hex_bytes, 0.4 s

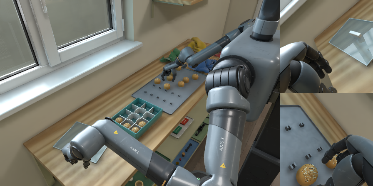R 184 735 1167, 0 100 1, -96 0 29, 28, tips 16 15 124, 26 77 125, 6 44 75, -13 40 66. L -222 633 446, 0 100 0, 77 0 -64, 29, tips 17 -24 123, 26 -70 125, 6 -70 124, -13 -40 67. Base. Camera 801, -1 59 81, 100 1 0

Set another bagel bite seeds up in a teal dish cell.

894820975800800800ACE800800800800800800800800800800800800800800800800800800B1D800800800800800800800800800800800800800800800
